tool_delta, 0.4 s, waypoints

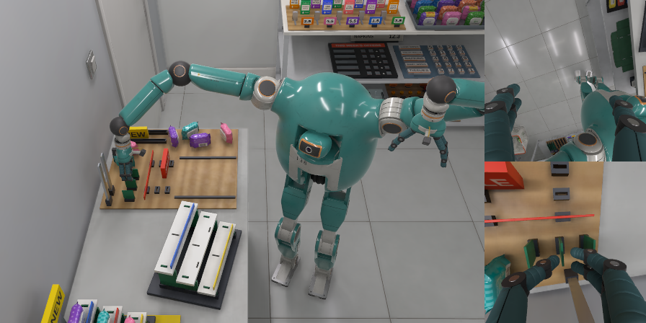R -471 1447 1298, -1 99 -15, -1 -15 -99, 16, tips 0 -17 146, 12 16 147, -12 16 146. L 497 1021 990, 0 100 0, -93 0 38, 126, tips 0 75 145, 12 -74 147, -12 -74 147. Base. Camera 1543, -1 73 69, 100 1 0

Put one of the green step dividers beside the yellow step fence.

R497495524500500500501t500500500i500500500m500500500 L500500500500500500500 B500500500
